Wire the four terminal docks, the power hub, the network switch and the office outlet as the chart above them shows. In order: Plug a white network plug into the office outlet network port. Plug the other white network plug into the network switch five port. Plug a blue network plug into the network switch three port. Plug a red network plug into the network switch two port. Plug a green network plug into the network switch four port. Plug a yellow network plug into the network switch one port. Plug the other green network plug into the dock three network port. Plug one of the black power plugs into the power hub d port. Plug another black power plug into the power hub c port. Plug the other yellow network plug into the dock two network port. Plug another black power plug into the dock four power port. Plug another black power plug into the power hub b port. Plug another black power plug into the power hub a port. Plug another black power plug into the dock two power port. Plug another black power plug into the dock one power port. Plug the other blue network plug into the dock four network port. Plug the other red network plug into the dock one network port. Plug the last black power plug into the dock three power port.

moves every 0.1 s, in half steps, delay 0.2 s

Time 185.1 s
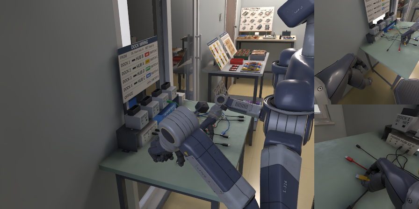C522 R557675530506588452401500488003t516533624i516557625m506544567r490540559l479539554e647645524 L509611405529593524563500423014t515474624i516432626m506457574r490459566l479461559e552619337

R500476500500502500500m500501497r500501499l500501499
R493454507498512500500t503525490i504477490
R488440517498524500500t503517494i503485494r499501499l500501499
R480436526498536500500t502513496i502488496r499501499l500501499
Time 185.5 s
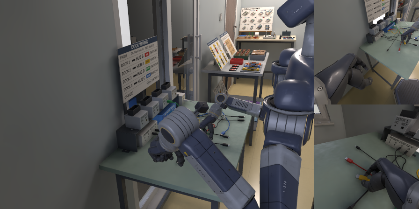C522 R557672530505588452401500490003t515533624i516557625m507545564r490541557l478541552e647645525 L509611405529593524563500423014t515474624i516432626m506457574r490459566l479461559e552619337

R473438532498546500500
R469448533498550502500r500502499e500498504
R469458533498552502500
R471466534498552500500
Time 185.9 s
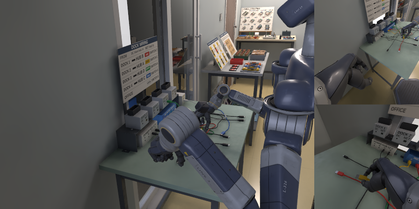C522 R551658536491587451402501519004t515533624i516558626m507545563r490542556l478542551e646644526 L509611405529593524563500423014t515474624i516432626m506457574r490459566l479461559e552619337

R469474533498552502500i502486495
R469482533498552502500
R469486531498554502500t502514496i502485495
R469490531498554502500t502513496i502486495
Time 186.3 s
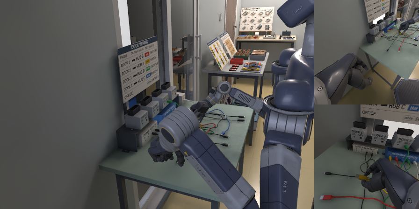C522 R543652544472586457417500556004t515533624i516558626m507545563r490543556l478542551e644645526 L509611405529593524563500423014t515474624i516432626m506457574r490459566l479461559e552619337

R469492531498552502500t502516495i502484494e471502505
R469494531498552502500t503519493i503481492e467498511
R467494531498552502500t503522492i504479491e459496512
R467494529498552502500t503524490i504476489e452494516
